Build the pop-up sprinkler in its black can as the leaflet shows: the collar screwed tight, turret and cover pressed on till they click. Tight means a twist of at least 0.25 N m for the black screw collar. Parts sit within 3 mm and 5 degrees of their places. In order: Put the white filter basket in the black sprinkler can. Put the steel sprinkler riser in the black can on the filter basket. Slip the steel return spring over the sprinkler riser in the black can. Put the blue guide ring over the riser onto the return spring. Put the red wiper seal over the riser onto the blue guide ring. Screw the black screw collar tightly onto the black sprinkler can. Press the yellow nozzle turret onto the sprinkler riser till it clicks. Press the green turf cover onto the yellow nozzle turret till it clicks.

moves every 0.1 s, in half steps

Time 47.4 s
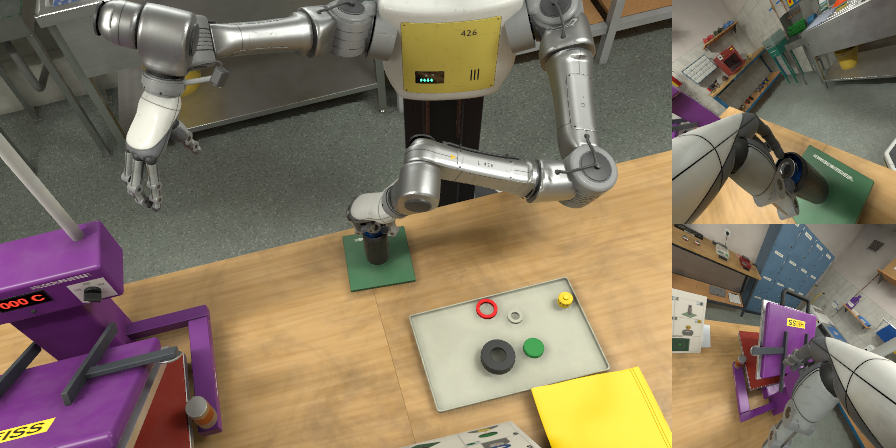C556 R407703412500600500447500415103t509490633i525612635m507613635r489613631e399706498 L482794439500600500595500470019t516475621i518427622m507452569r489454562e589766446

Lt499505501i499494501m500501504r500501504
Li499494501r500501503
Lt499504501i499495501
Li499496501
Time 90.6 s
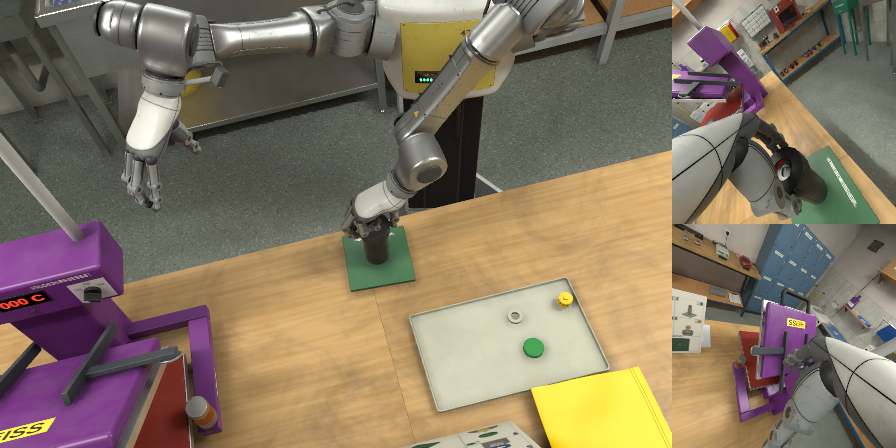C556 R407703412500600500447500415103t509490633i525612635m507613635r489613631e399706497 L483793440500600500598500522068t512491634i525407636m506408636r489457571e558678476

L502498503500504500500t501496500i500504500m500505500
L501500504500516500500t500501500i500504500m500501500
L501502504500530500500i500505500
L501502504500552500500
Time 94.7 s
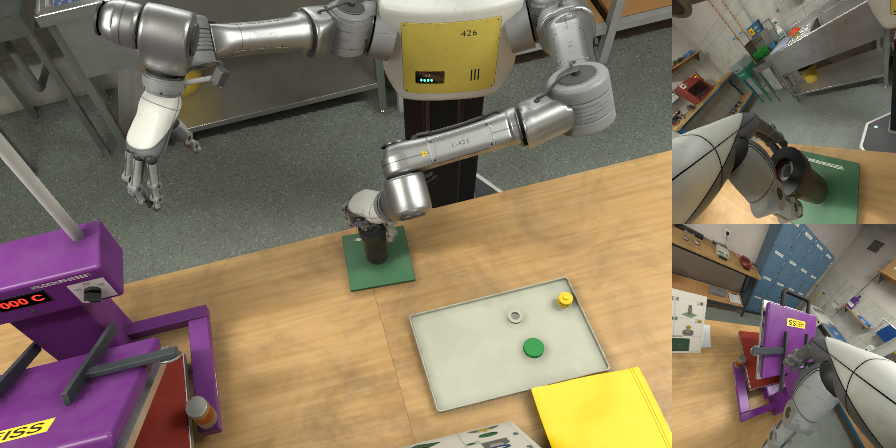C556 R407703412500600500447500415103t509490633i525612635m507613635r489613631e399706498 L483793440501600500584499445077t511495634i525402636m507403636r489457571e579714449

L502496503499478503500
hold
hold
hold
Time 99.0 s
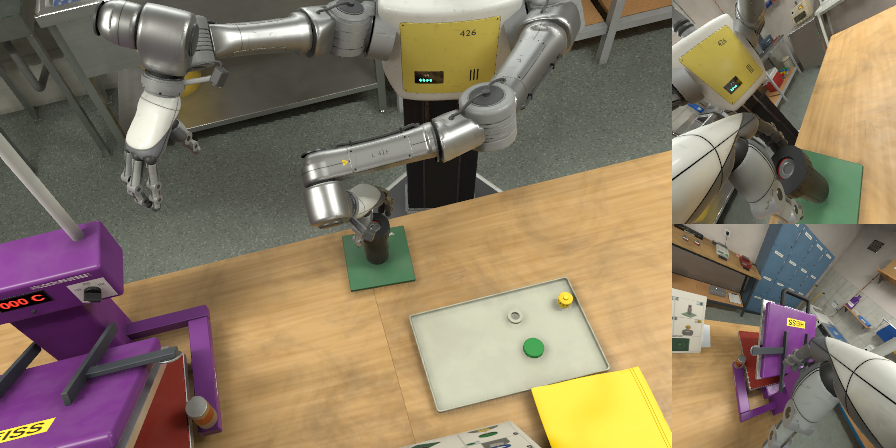C556 R407703412500600500447500415103t509490633i525612635m507613635r489613631e399706497 L483793440500600500452500412080t511497634i525401635m507401635r489457567e542730457

L506498501498412501500t500498500i500502500r500500504
L506496501501410502500m500501500r500500503e567484471
L505498504501410502500t500499500e583502465
L502496503501410502500
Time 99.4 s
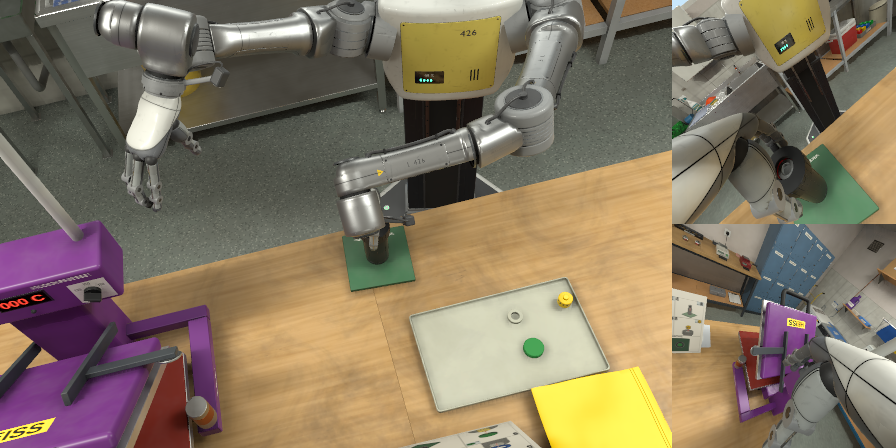C556 R407703412500600500447500415103t509490633i525612635m507613635r489613631e399706498 L483793440501600499516499401077t511495634i526403635m507402635r489457571e557727451

L502496503501410504500
L504496502501410504500e585464485
L505498504499410503500
L504496502499412503500e570452503
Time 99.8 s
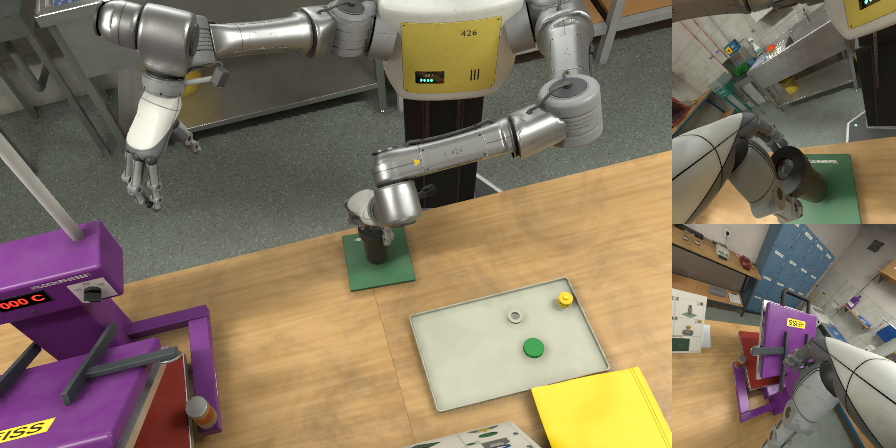C556 R407703412500600500447500415103t509490633i525612635m507613635r489613631e399706498 L483793440501600499573498431077t511495634i526403635m507402635r489457571e575719448

L502496503499420503500
L502498503501436504500
L502498503501462504500
L504498502
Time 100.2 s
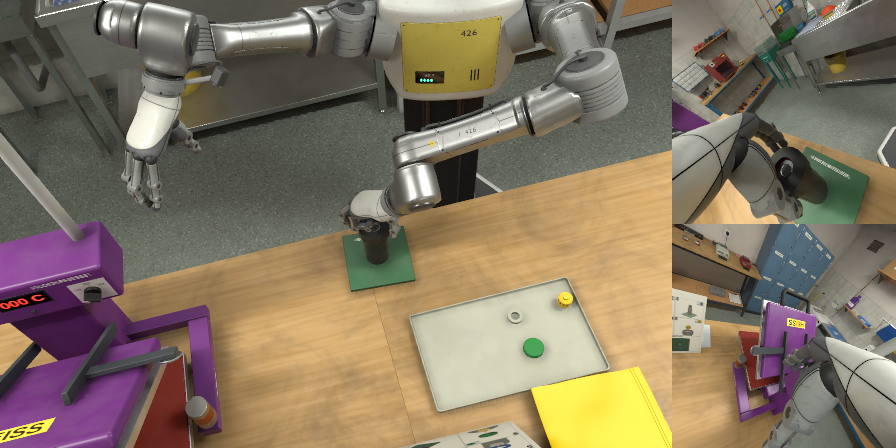C556 R407703412500600500447500415103t509490633i525612635m507613635r489613631e399706498 L483793440500600500593500464077t511495634i526403635m507402635r489457571e582708451

hold
hold
hold
hold
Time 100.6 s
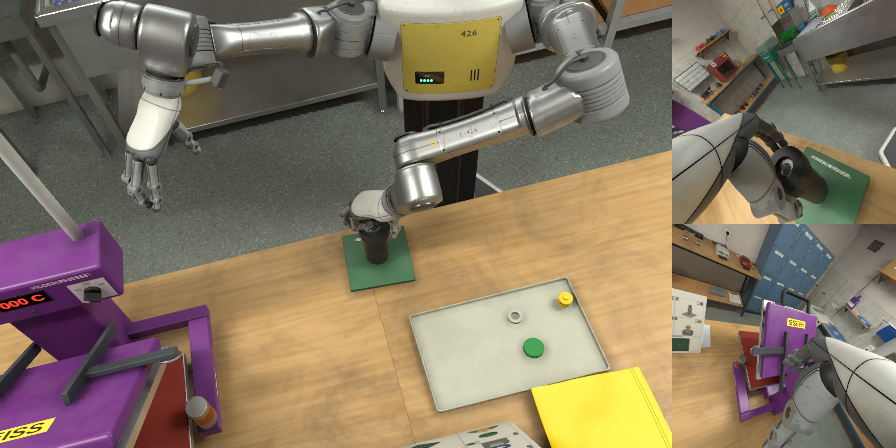C556 R407703412500600500447500415103t509490633i525612635m507613635r489613631e399706497 L483793440500600500593500464077t511495634i526403635m507402635r489457571e583708451

Lt501496500i500504500m500503500
L502498503499502498500t501495500i500505500m500505500
Lt501495500i500505500m500505500
L501498502500502500500t501495500i500505500m500505500
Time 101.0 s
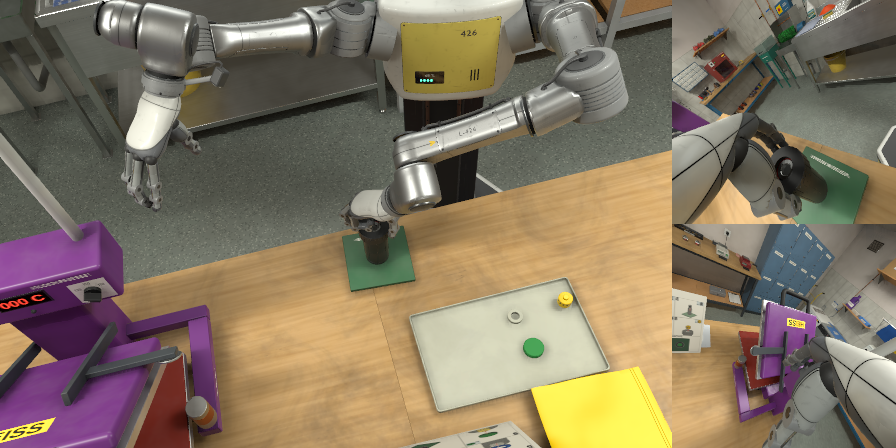C556 R407703412500600500447500415103t509490633i525612635m507613635r489613631e399706498 L483793440500600500593500463068t512491634i525407635m507407635r489457571e582708451

Lt501495500i500505500m500505500
L502498503500506500500t500500501i500505500m500505500
L502500503500516500500t500501500i500501500m500505500
L502502503500530500500t501486499i500506500m500505499r500500499
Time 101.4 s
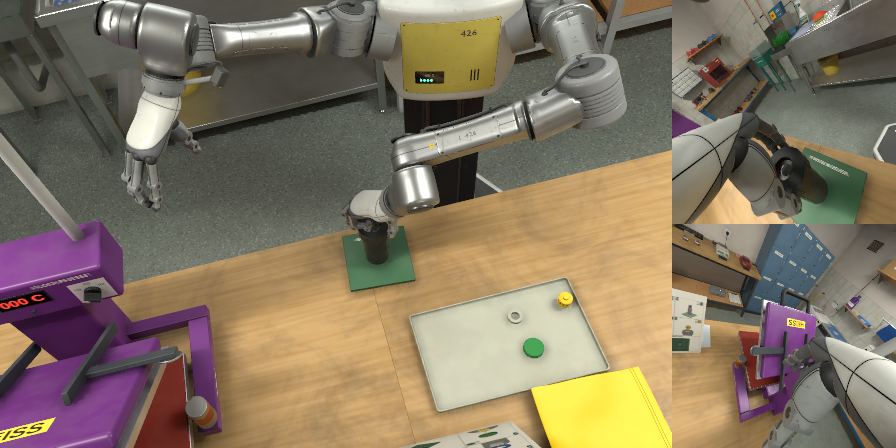C556 R407703412500600500447500415103t509490633i525612635m507613635r489613631e399706498 L483793440500600500589500455063t512491634i526411635m507412636r489457571e583711450

L502502503500556500500t502471496i499511499m500511498r500500497e476572480
L502500503500578500500t503462492i499518497m500517495
L502500503500590500500t503463493r500500497e428578491
L502500503500592500500t503463492i498520497m500519495r500500497
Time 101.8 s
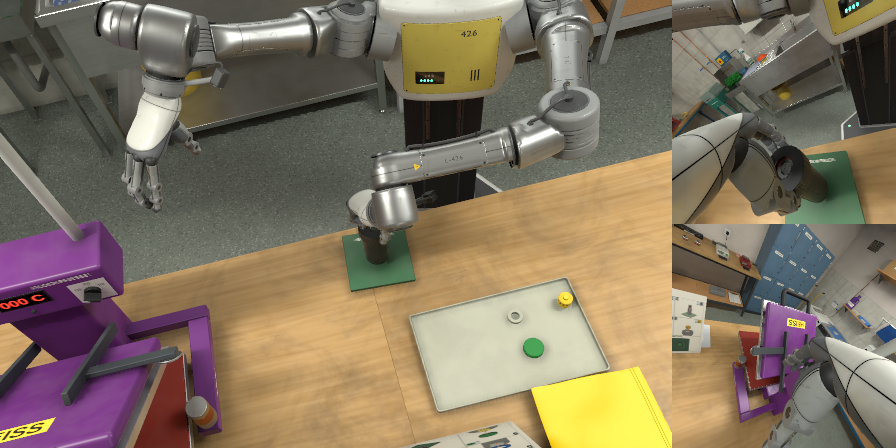C556 R407703411500600500447500415103t509490633i525612635m507613635r489613631e399706498 L483793440499600499559500419059t512487634i526412635m507412635r489457568e575725447

L501500504499592498500t503463492r500500497e396542515
L502500503501592497500t503463491r500500497
L502500503501592497500t503463491r500499497
L502500503499590498500t503463491i498519497r500499497e398518536
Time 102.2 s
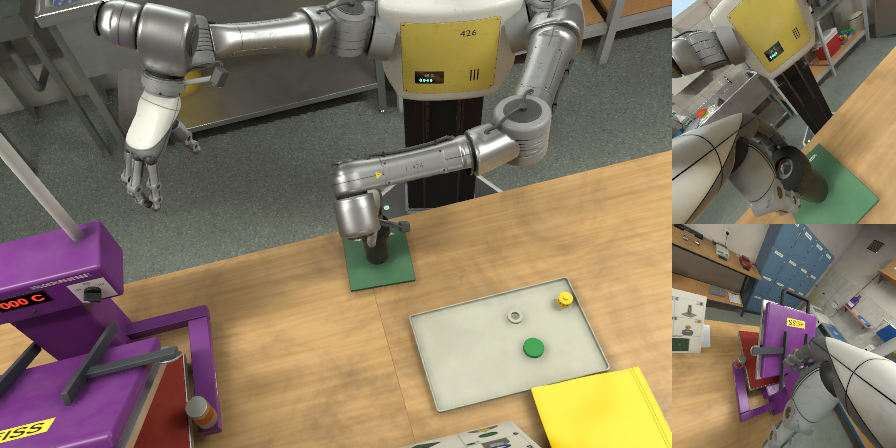C556 R407703412500600500447500415103t509490633i525612635m507613635r489613631e399706498 L483793440499600500488500401058t512487634i526413635m507412635r489456563e556733450

L503498505499592498500t503463492r500499497
L502498506499590498500t503463492r500499498e416492543
L501498504499580498500t503463491e432480542
L502498503498562497500t503463491r500498499
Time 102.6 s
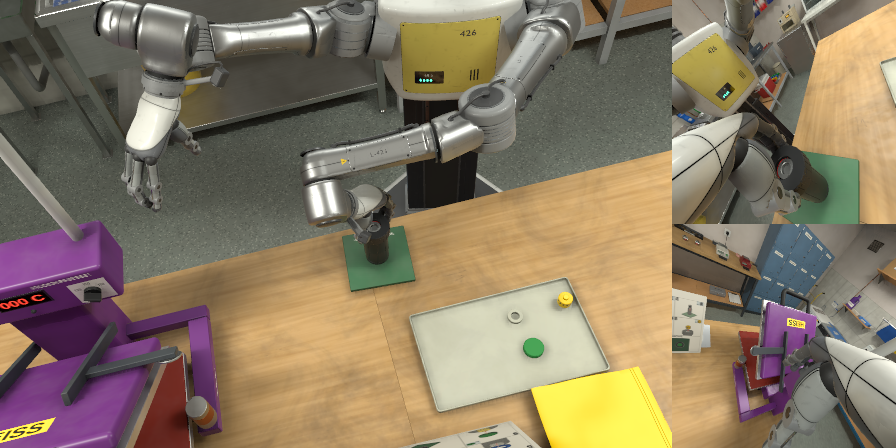C556 R407703412500600500447500415103t509490633i525612635m507613635r489613631e399706498 L483793440499600501434500425058t512487634i526413635m507413635r489455561e542731457

L503498505498534497500t503463491
L503498505499512498500t503463491
Lt503463492
Lt503463492
Lt502471495i498514498m499514497
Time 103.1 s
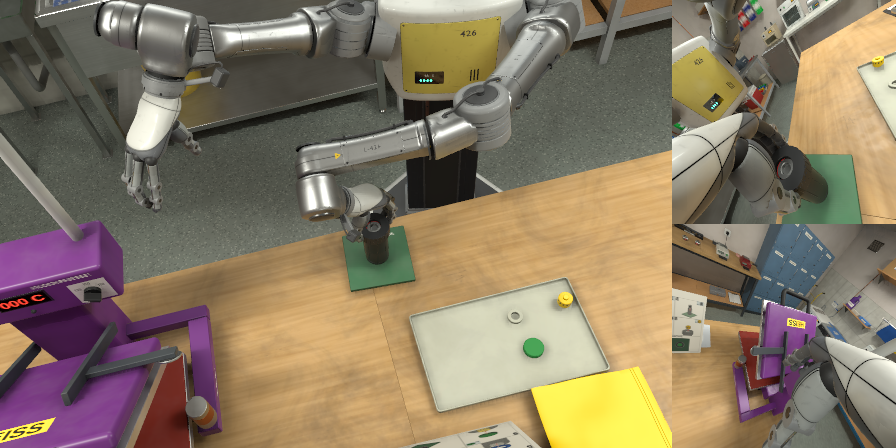C556 R407703412500600500447500415103t509490633i525612635m507613635r489613631e399706497 L483793440500600500427500432058t512487634i526413635m507413635r489453560e540730459

Lt500490499i499505499m500505499
Lt500501500i500499500m500499500
hold
Li500499500m500499500
Lt500499500i500499500m500499500
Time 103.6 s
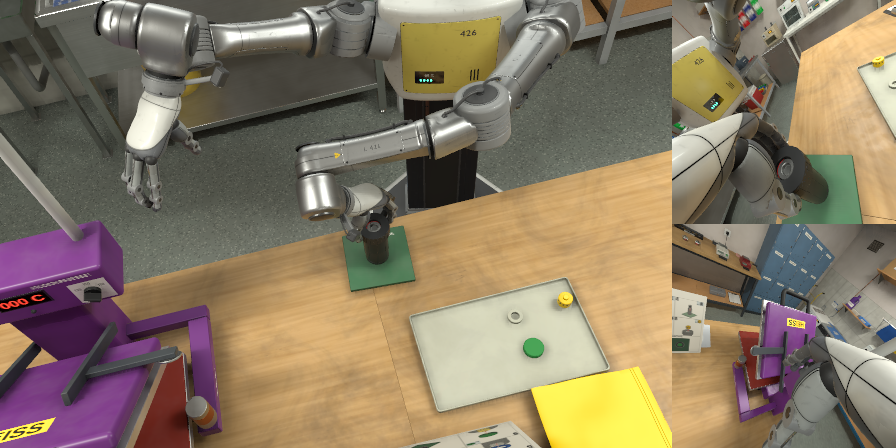C556 R407703412500600500447500415103t509490633i525612635m507613635r489613631e399706498 L483793440500600500427500432063t512490634i526411635m507411635r489453560e539730459

Lt500502500i500497500m500497500
Lt499506500i500494500m500494500r500501503
Lt499508500i499491500m500491500r500503506
Lt499507500i499491500m500491500r500503507
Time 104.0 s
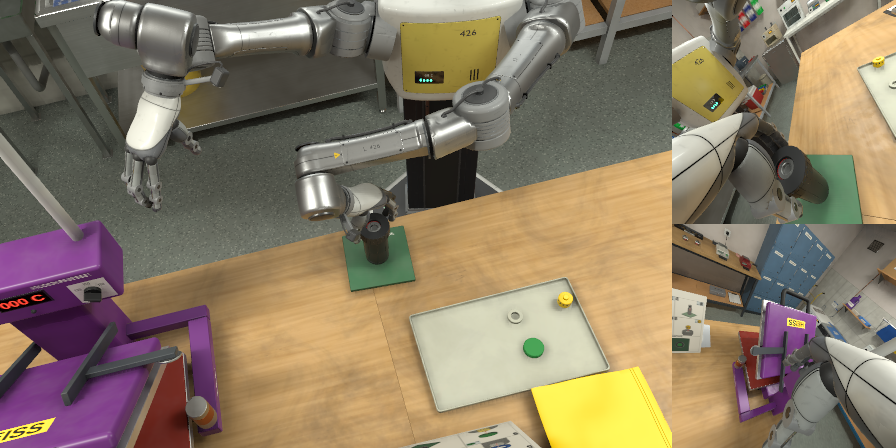C556 R407703412500600500447500415103t509490633i525612635m507613635r489613631e399706497 L483793440500600500427500432078t511497634i526403635m507403635r489456565e539730459

Lt500503500i499495500m500495500r500502507
Li500499500m500499500
Lt500499500r500500503
hold
Lr500500501
hold
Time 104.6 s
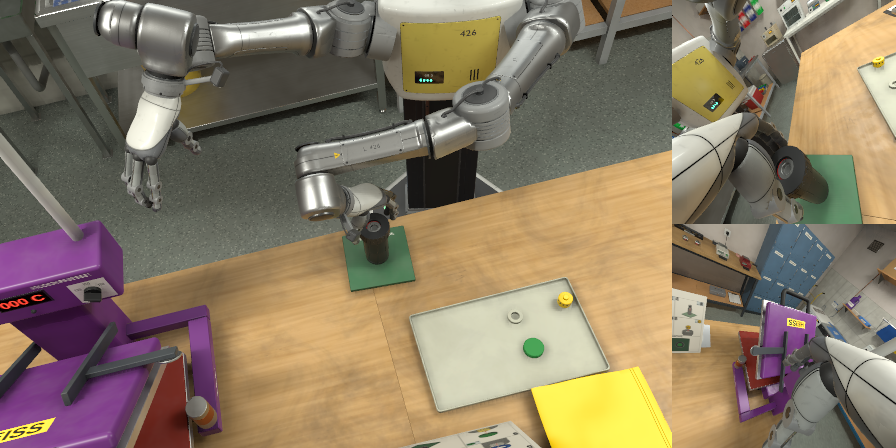C556 R407703412500600500447500415103t509490633i525612635m507613635r489613631e399706497 L483793440500600500427500432081t511498634i526400635m507400635r489457571e539730459

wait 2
L502494503
L502482503e488486511
L502472503e490476514
L504476502e490486510
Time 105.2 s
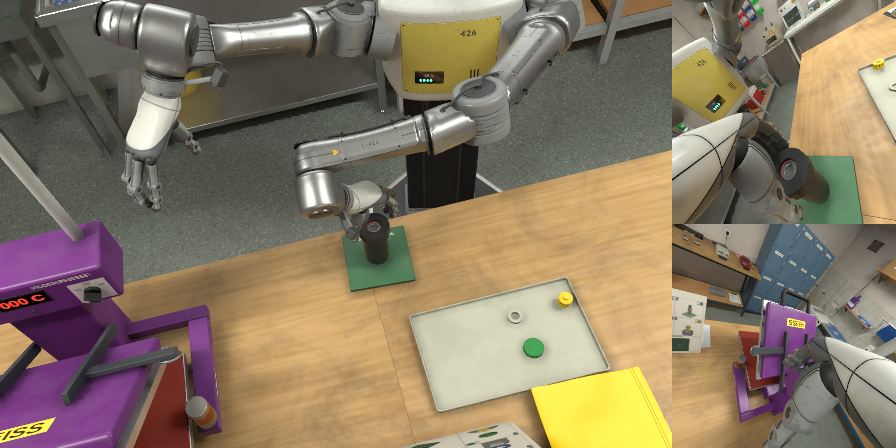C556 R407703412500600500447500415103t509490633i525612635m507613635r489613631e399706497 L483790440500600500427500432081t511498634i526400635m507400635r489457571e539727460

Le493498507
hold
hold
L502498503
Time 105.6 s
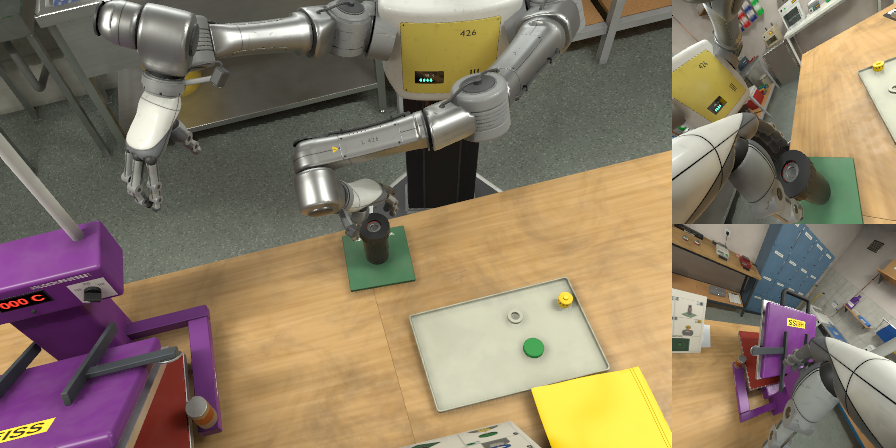C556 R407703412500600500447500415103t509490633i525612635m507613635r489613631e399706497 L483789440500600500427500432081t511498634i526400635m507400635r489457571e539726460

hold
L502498503498498501500t500498500i500502500m500502500
L502498503498484501500t500496500
L505498504501466502500t500491501i500505501m500504500r500500498
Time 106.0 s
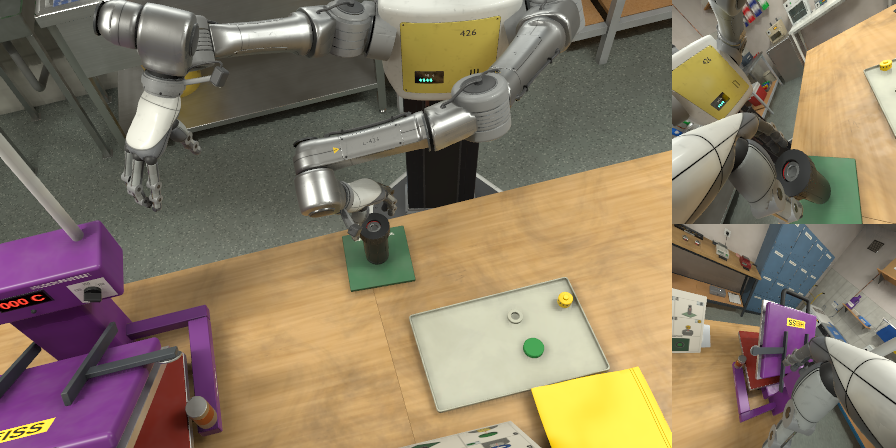C556 R407703412500600500447500415103t509490633i525612635m507613635r489613631e399706497 L483789440500600500432500427077t511495634i526402635m507402635r489457571e539726460

L506498501501438502500t500498500i500501500m500501500r500500501
L506498501500414500500t500502500r500500501e543498478
L504498502500402500500r500500501
L504498502501400502500
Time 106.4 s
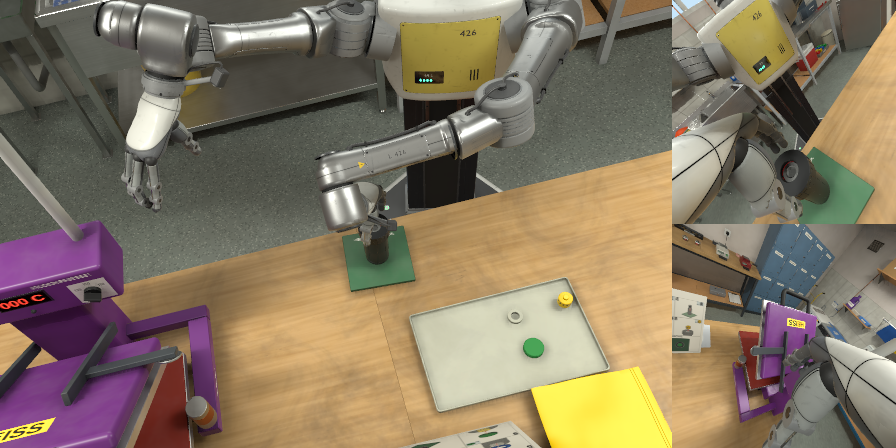C556 R407703412500600500447500415103t509490633i525612635m507613635r489613631e399706497 L483790440501600499487499401076t511495634i526403635m507403635r489457572e549725455

L504496502501400504500e604508457
L504496502501400504500
L504496502502398503500
L503496505502400503500
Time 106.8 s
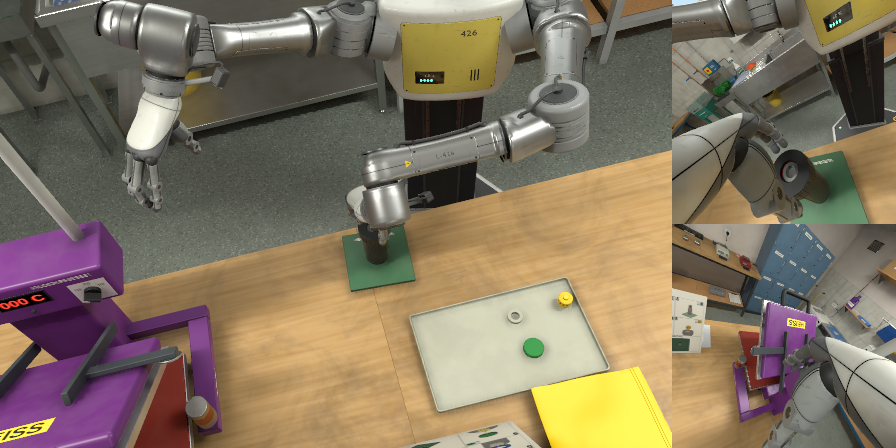C556 R407703412500600500447500415103t509490633i525612635m507613635r489613631e399706498 L483789440501600500557499418076t511495634i526403635m507403635r489457571e571722448

L503496505499414503500e568446504
L503496505499434503500
L502496503501462504500
hold
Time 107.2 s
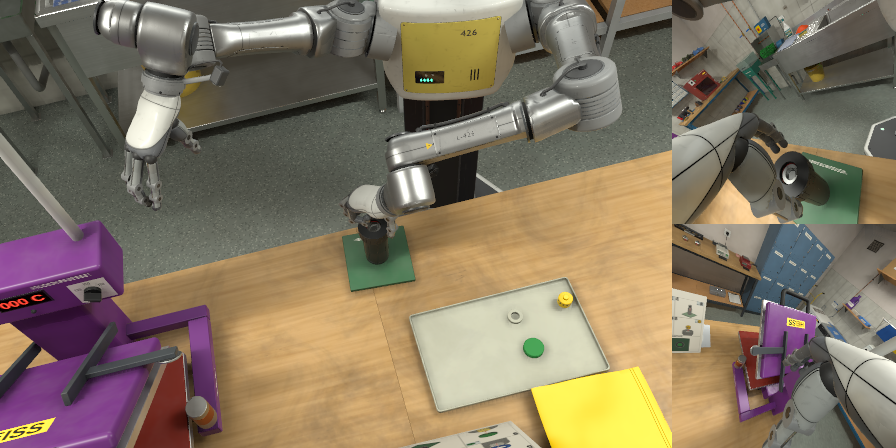C556 R407702412500600500447500415103t509490633i525612635m507613635r489613631e399706498 L483789440500600500585500447076t511495634i526403635m507403635r489457571e581712450

hold
L501500502500500500500
hold
hold
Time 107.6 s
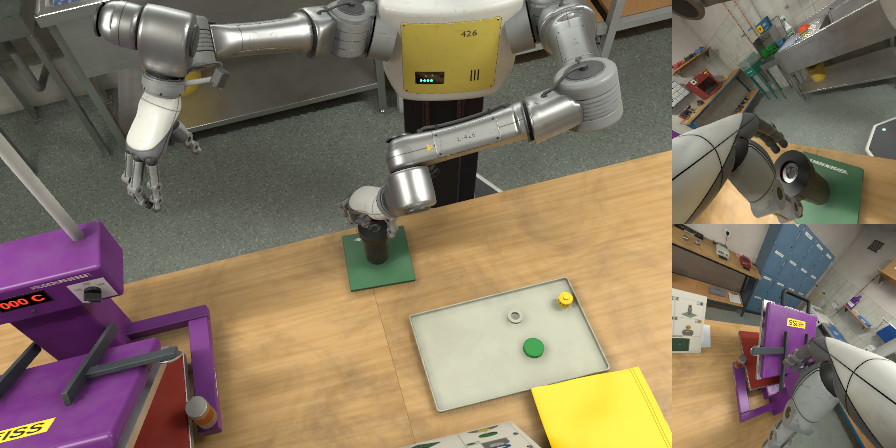C556 R407703412500600500447500415103t509490633i525612635m507613635r489613631e399706497 L483789440500600500585500447076t511495634i526403635m507403635r489457571e582712450

hold
Le508528490
Le520562479
Le525584476
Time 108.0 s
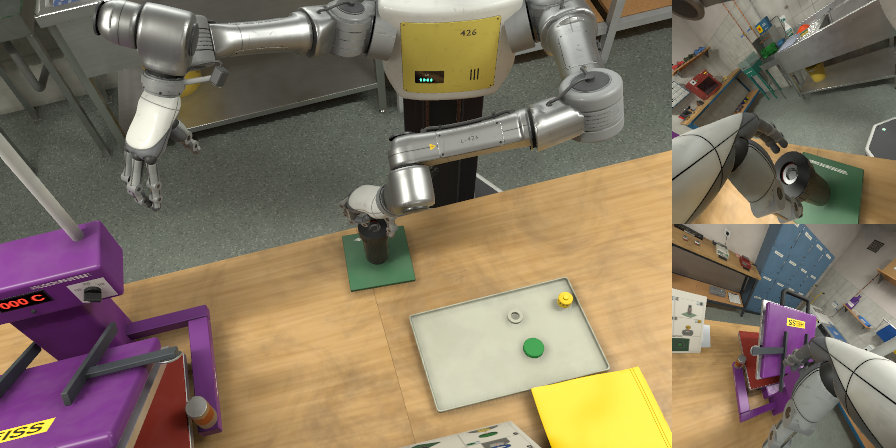C556 R407703412500600500447500415103t509490633i525612635m507613635r489613631e399706498 L483789440500600500585500447076t511495634i526403635m507403635r489457571e584717448

Le519594478
Le512596482
Le506594488
Le500574493
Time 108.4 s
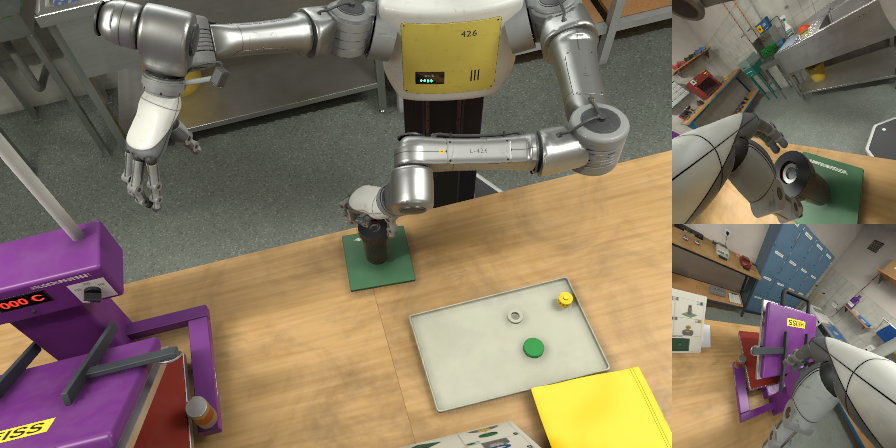C556 R407703412500600500447500415103t509490633i525612635m507613635r489613631e399706498 L483789440500600500585500447076t511495634i526403635m507403635r489457571e588735444

hold
hold
hold
hold
L503498501500484500500
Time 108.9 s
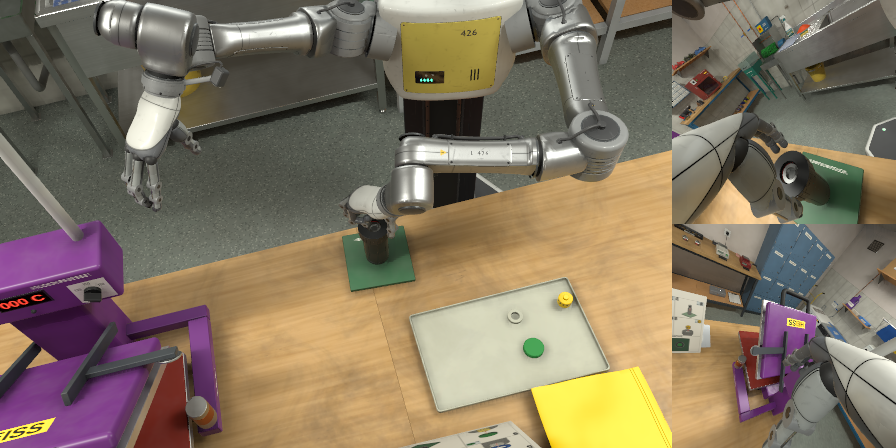C556 R407703412500600500447500415103t509490633i525612635m507613635r489613631e399706498 L483789440500600500585500447076t511495634i526403635m507403635r489457571e588740444

L504498499500466500500
L506498501498440501500
L504498502498418501500
L503498505500410500500e528468505
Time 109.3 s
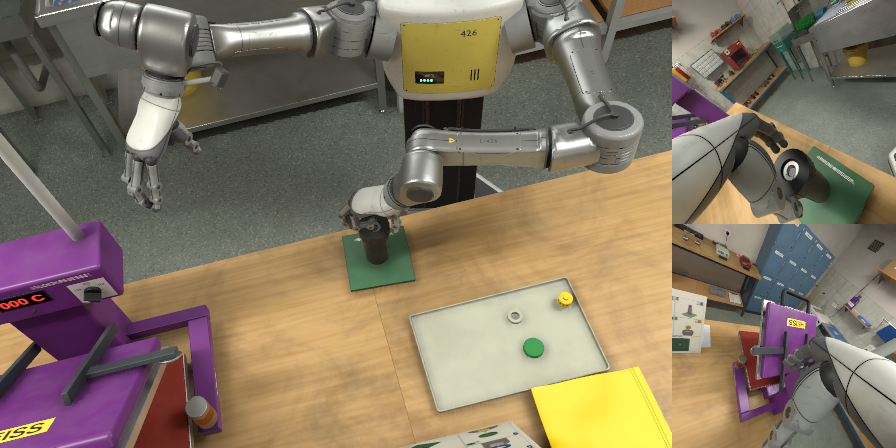C556 R407703412500600500447500415103t509490633i525612635m507613635r489613631e399706498 L483789439500600500597499477076t511495634i526403635m507403635r489457571e595733444

L502498506499408503500e514510500
L501498504499404503500
L501498502498398501500
L501500502498392501500
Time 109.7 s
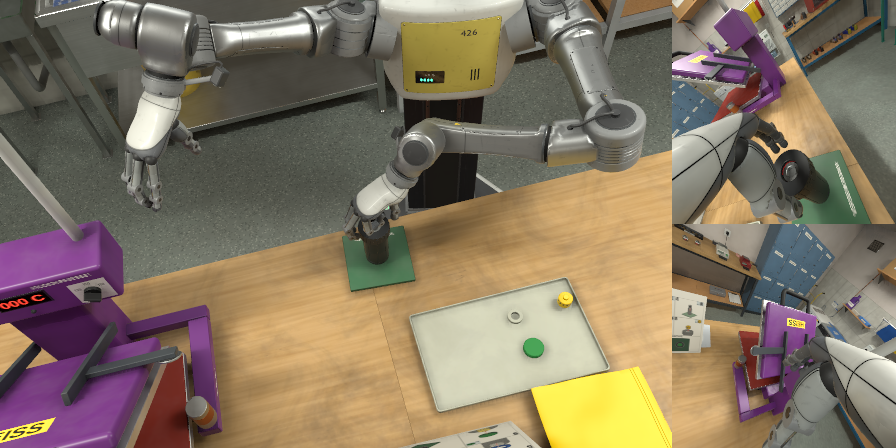C556 R407703412500600500447500415103t509490633i525612635m507613635r489613631e399706498 L483789440500600501585499552076t511495634i526403635m507403635r489457571e594734444

L499498503498388501500
L499498503497388499500e404490505
L501498502498388497500e393472513
L502500503498396497500e396472518
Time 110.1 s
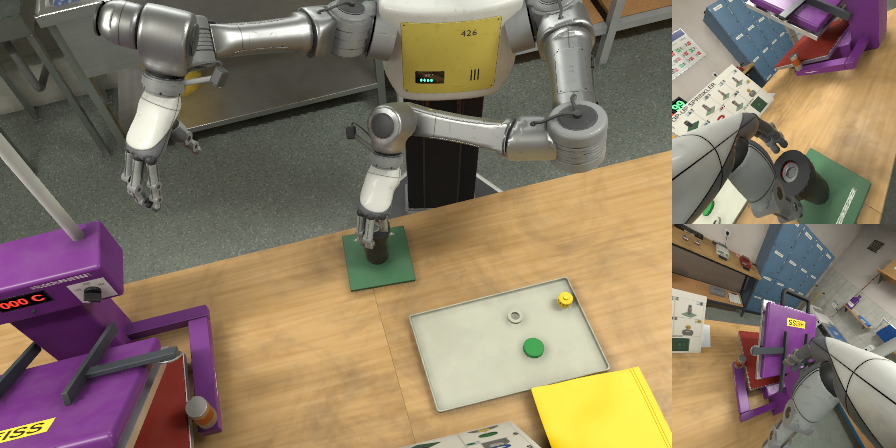C556 R407703412500600500447500415103t509490633i525612635m507613635r489613631e399706498 L483789440498600501531500595076t511495634i526403635m507403635r489457571e577733445

L502506503498424497500e420474518
L502514503498450497500e442470518
L504516502499462498500e454468517
L504512502499468498500e463472516
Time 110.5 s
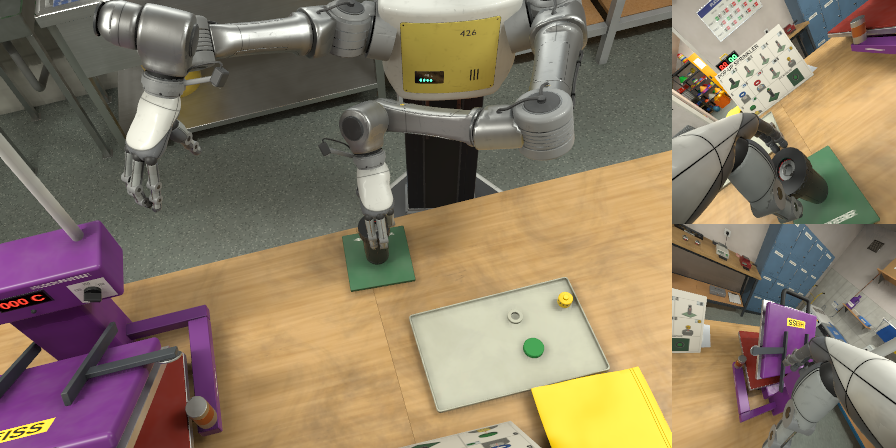C556 R407703412500600500447500415103t509490633i525612635m507613635r489613631e399706497 L483792440499600500480500598076t511495634i526403635m507403635r489457571e564726449

Le478482510
hold
L504498502500500500500
hold
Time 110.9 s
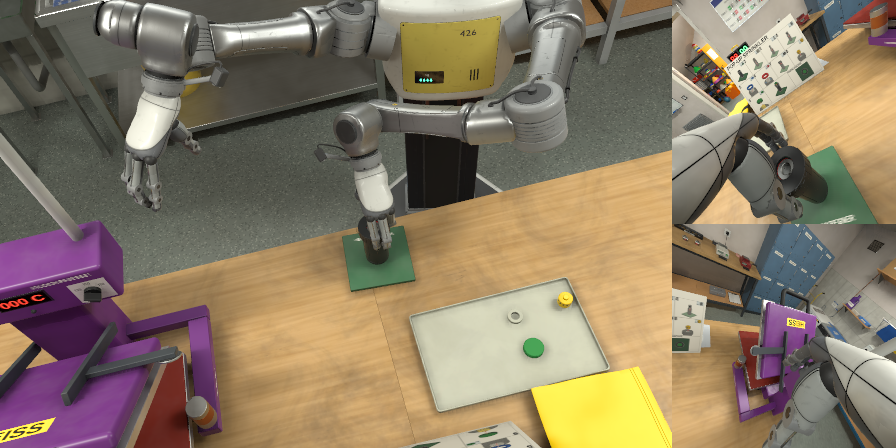C556 R407703412500600500447500415103t509490633i525612635m507613635r489613631e399706497 L483793440500600500470500595076t511495634i526403635m507403635r489457571e562724450

hold
Lt500498500i500503500m500503500e497494502
L499498503500502500500t501495500i500506500m500505500e498486504
Lm500505500e495482506
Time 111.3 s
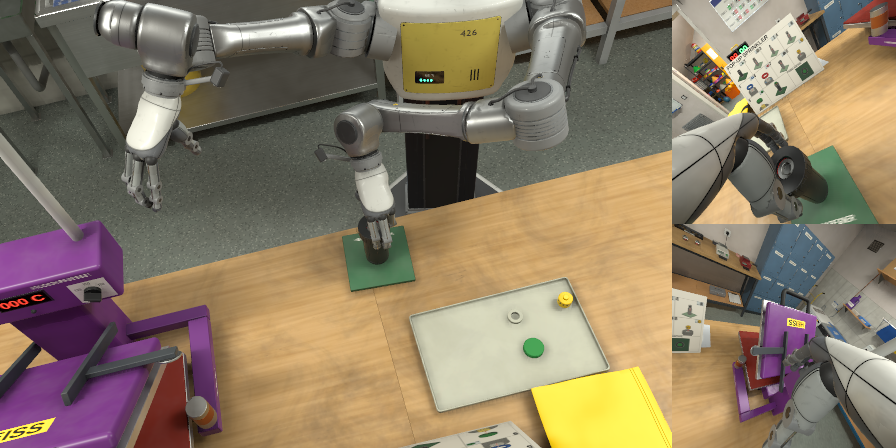C556 R407703412500600500447500415103t509490633i525612635m507613635r489613631e399706497 L483793440500600500470500595072t511494634i526406635m507406635r489457571e562722450

L504498502500502500500t501496500i500505500m500505500e495482506
L504496502500502500500t501496500i500505500m500505500
L504498502500504500500t501496500i500505500m500505500
L504504502500516500500t500501500i500501500m500501500
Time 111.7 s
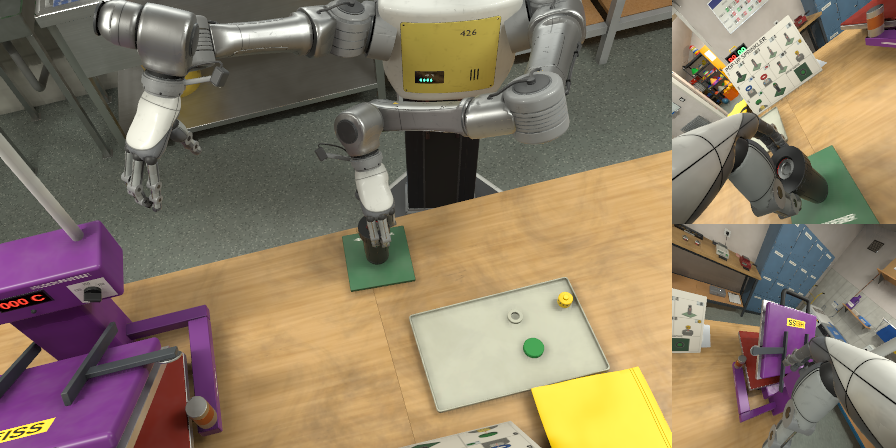C556 R407703412500600500447500415103t509490633i525612635m507613635r489613631e399706497 L483793440500600500471500596063t512490634i526410635m507410635r489457571e562719451

L502508503500532500500t501487499i499506500m500506499r500500499
L501506502500558500500t502473497i499513499m500512498r500500497
L501500502501584502500t503463493i499518498m499517496r500500497e579522477
L502500503501596502500t502464493r500500497
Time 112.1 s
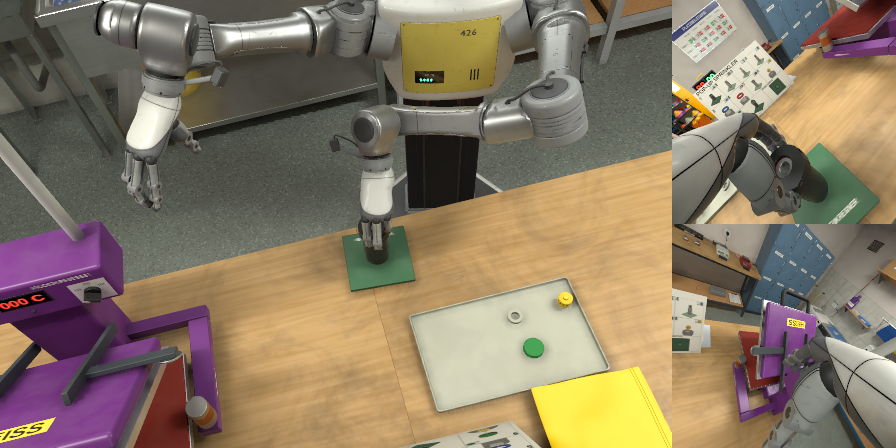C556 R407703412500600500447500415103t509490633i525612635m507613635r489613631e399706497 L483794440500600500511500599059t512487634i526412635m506412635r489457569e572721448

L503500501501600502500t503463492i498520497m500519496r500500497
L501500502501600502500t503464492i498521497r500500497e585514490
L502500503499598503500t503463492r500500497
L502500503499598503500t503463491r500499497
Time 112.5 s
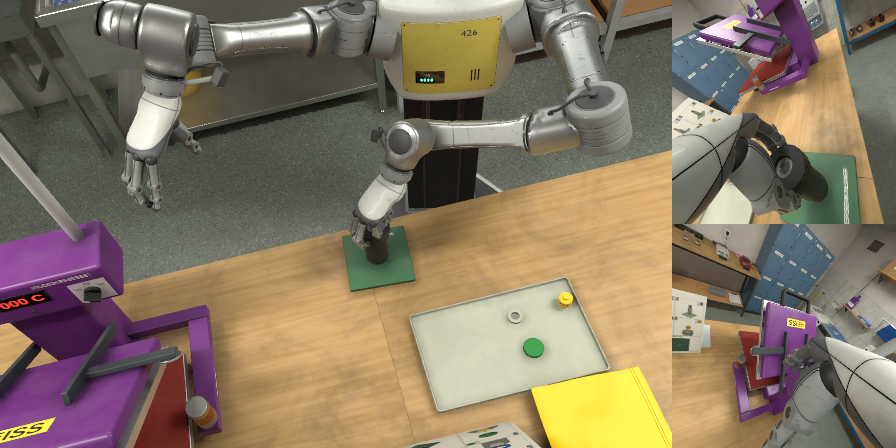C556 R407703412500600500447500415103t509490633i525612635m507613635r489613631e399706498 L483794440501600499574500567058t512487634i526412635m507413635r489457565e589724446

L502500503501598502500t502463491i498520497r500499497
L502500503503588501500t502463491r500499497
L502500503503578501500t502463491m500519495r500499498
L501500502500574500500t502464491e489518495
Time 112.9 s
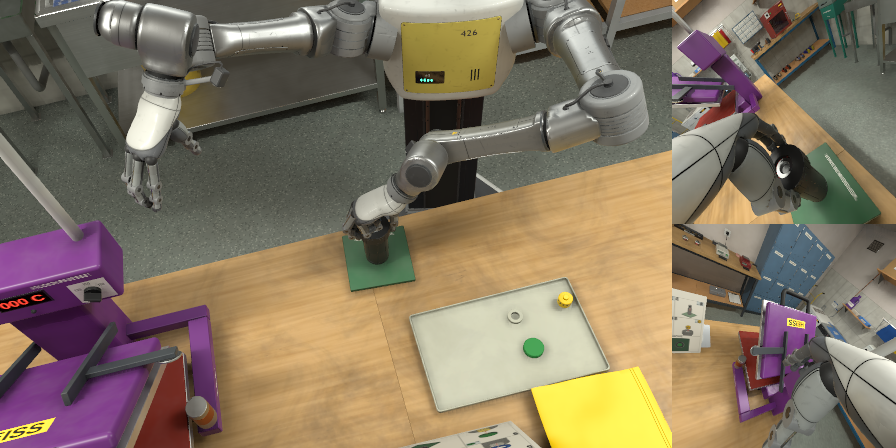C556 R407703412500600500447500415103t509490633i525612635m507613635r489613631e399706498 L483794439500600500600500508058t512487634i526412635m507413635r489455561e593718447

L502498503500578500500t502463492r500498499e491592480
L504498502501582502500t502463492
L505498504503572501500t502463492
L503498505502558499500t502463492
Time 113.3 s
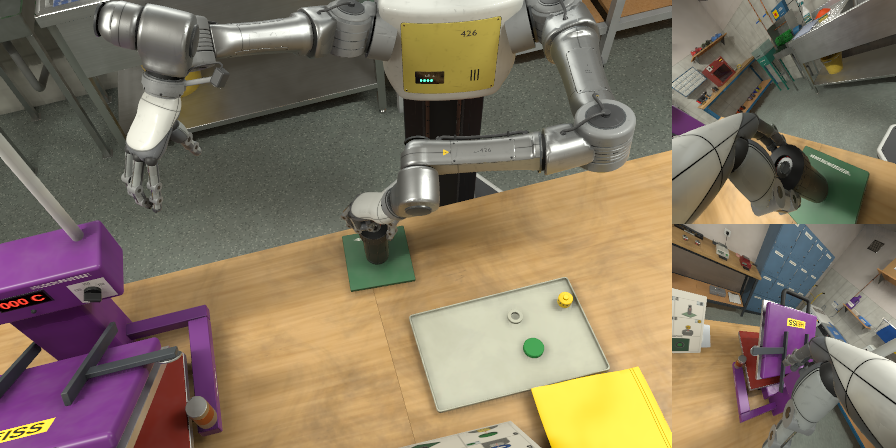C556 R407703411500600500447500415103t509490633i525612635m507613635r489613631e399706498 L483794439499600500589501455058t512487634i526412636m507413635r489453560e590734444

L503498505499550498500t502463492
L503498505500548500500t502463492
L504498502500548500500t502463492e445520501
L504498502500544500500t502463491
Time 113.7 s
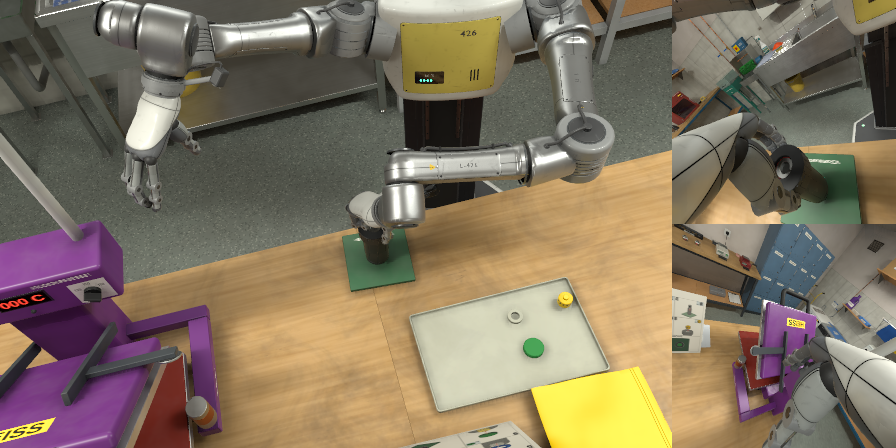C556 R407703412500600500447500415103t509490633i525612635m507613635r489613631e399706498 L483794439499600500567501426058t512487634i526412636m507413635r489453560e581740444

L503498505499528498500t502463491
Lt502463492
Lt502463492
Lt502463492
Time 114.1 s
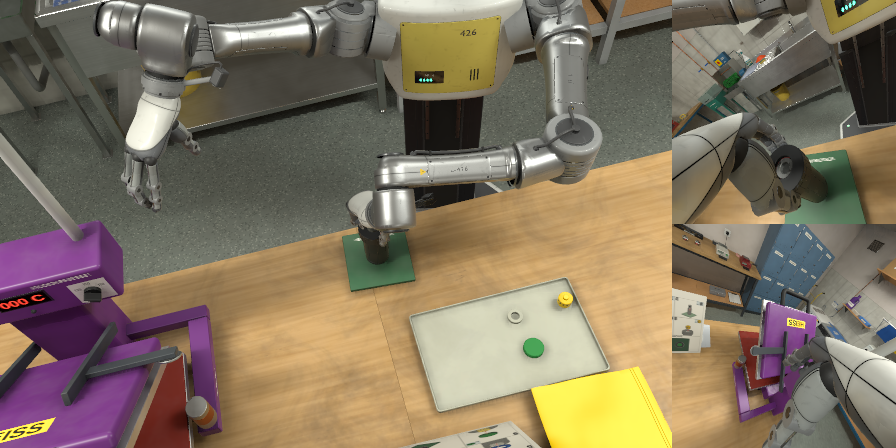C556 R407703412500600500447500415103t509490633i525612635m507613635r489613631e399706498 L483794440499600500557500418058t512487634i526413636m507413635r489453560e577741444

L504498502500502500500t501463491
L504498502500514500500t501462491
L505498504500528500500t501463492
L504498502500536500500t501463492
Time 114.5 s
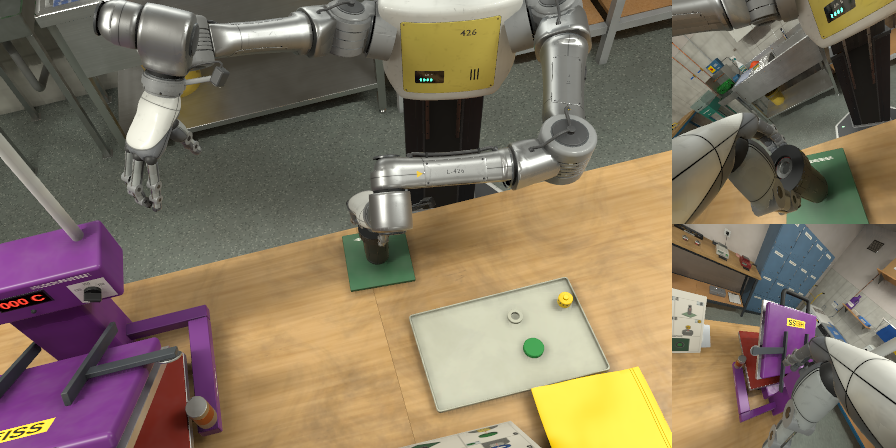C556 R407703412500600500447500415103t509490633i525612635m507613635r489613631e399706498 L483794440499600500548500412058t512487634i526413636m507413635r489453560e574742445

L504498502499536498500t501462491m500518496
L505498504499522498500t501463492
Lt501463491
L504498502500502500500t501462491
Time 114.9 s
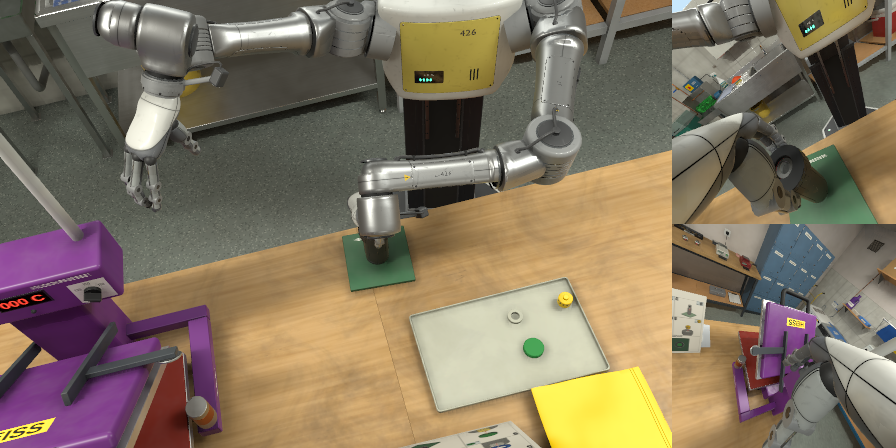C556 R406703412500600500447500415103t509490633i525612635m507613635r489613631e399706498 L483794440500600500533500406058t512487634i526413636m506413635r489453560e569743446

Lt501463491
Lt501463491
L504498502500502500500t501463491
L504498502500514500500t501463491
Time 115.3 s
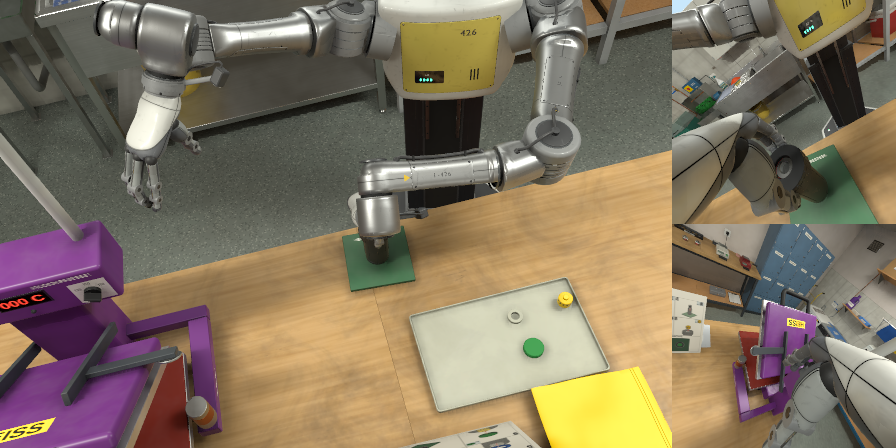C556 R407703412500600500447500415103t509490633i525612635m507613635r489613631e399706498 L483794440499600500532500405058t512487634i526413636m506413635r489453560e568743446

L505498504499528498500t501463491e458494509
L504498502499536498500t500463491
L504496502500536500500t500463491
L504498502500524500500t500463491
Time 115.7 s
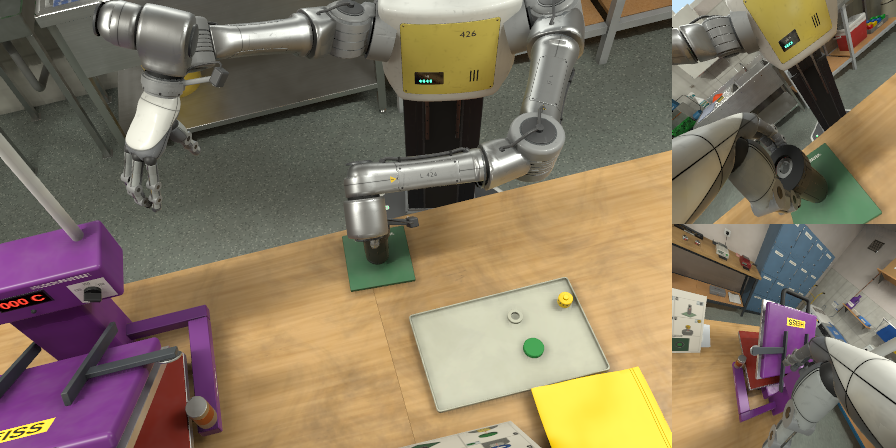C556 R406703412500600500447500415103t509490633i525612635m507613635r489613631e399706497 L483794440499600501509501400058t512487634i526413636m506413635r489453560e561743448

Lt500463491
Lt500463491
Lt500463491
L504496502498502501500t500463491
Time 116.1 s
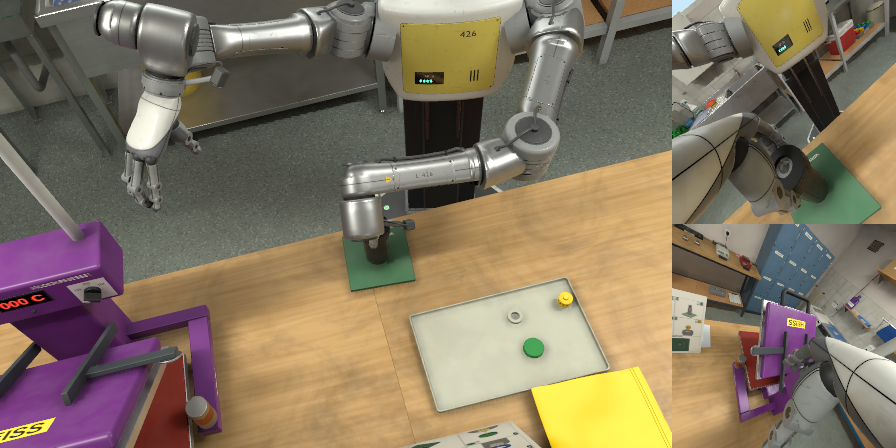C556 R407703412500600500447500415103t509490633i525612635m507613635r489613631e399706497 L483794440500600501506501400058t512487634i526413636m506413635r489453560e560743448

L504498502498516501500t500463491
L504498502499530498500t500463491e458488517
L504498502499538498500t500463491e449470521
L504496502497538499500t499463491m501518495
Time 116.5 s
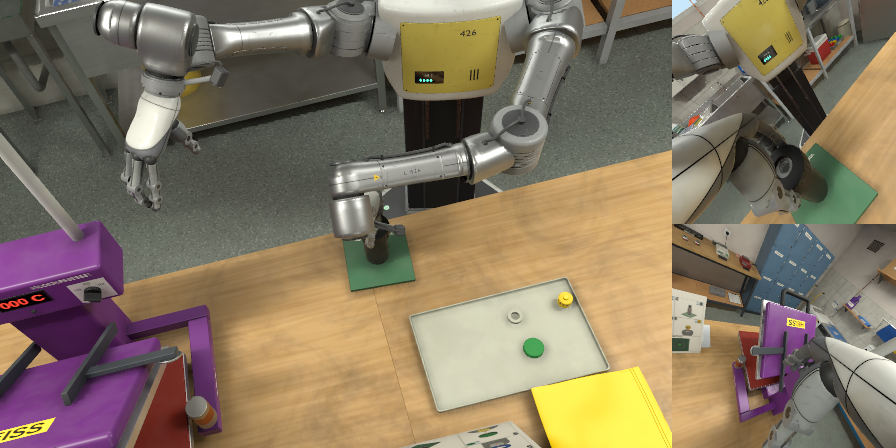C556 R407703412500600500447500415103t509490633i525612635m507613635r489613631e399706498 L483794440500600500486500401058t512487634i525412636m506413635r489453560e555740450

L504496502498526501500t499463491e466486514
Lt499463491
Lt499463491
Lt499463491
